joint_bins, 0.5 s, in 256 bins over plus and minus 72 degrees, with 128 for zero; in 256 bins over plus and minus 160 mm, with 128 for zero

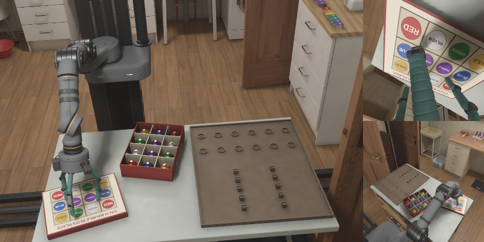R joints 28 -30 61 69 -15 35 96, 766 -70 41, 34 -4 -94, -93 15 -34, 121. Torso joints 773. Base. Camera 1798 270 1164, -79 3 -61, 7 100 -4

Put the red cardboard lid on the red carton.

151 118 124 138 156 122 73 239 128 128 128 128
